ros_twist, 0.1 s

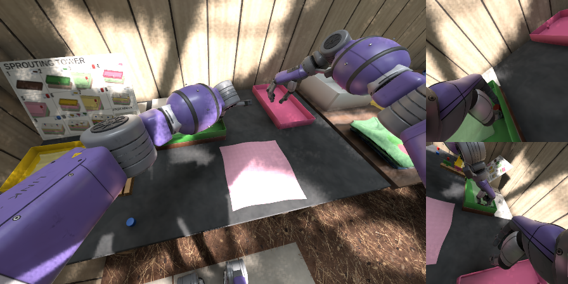R 608 -381 133, 0 0 -100, 57 82 0, 19, tips 15 30 124, 21 64 125, 4 64 125, -13 64 122. L 634 -137 53, 6 3 -100, -100 0 -6, 2, tips 12 -35 123, 17 -59 125, 6 -45 63, -10 -43 55. Base. Camera 168 -15 481, 61 -13 -78, -21 -98 0

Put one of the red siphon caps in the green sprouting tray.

right_twist: {linear: {x: 0.000, y: 0.000, z: 0.000}, angular: {x: 0.00, y: 0.00, z: 0.00}}
right_gripper: {position: 0.019}
right_thumb: {thumb_x: 0.000, thumb_y: 0.000, thumb_z: 0.000}
right_index: {index_x: 0.000, index_y: 0.000, index_z: 0.000}
right_middle: {middle_x: 0.000, middle_y: 0.000, middle_z: 0.000}
right_ring: {ring_x: 0.000, ring_y: 0.000, ring_z: 0.000}
left_twist: {linear: {x: 0.000, y: 0.000, z: -0.004}, angular: {x: 0.00, y: 0.00, z: 0.00}}
left_gripper: {position: 0.000}
left_thumb: {thumb_x: 0.000, thumb_y: 0.000, thumb_z: 0.000}
left_index: {index_x: 0.000, index_y: 0.000, index_z: 0.000}
left_middle: {middle_x: 0.000, middle_y: 0.000, middle_z: 0.000}
left_ring: {ring_x: 0.000, ring_y: 0.000, ring_z: 0.000}
cmd_vel: {linear: {x: 0.000, y: 0.000}, angular: {z: 0.00}}
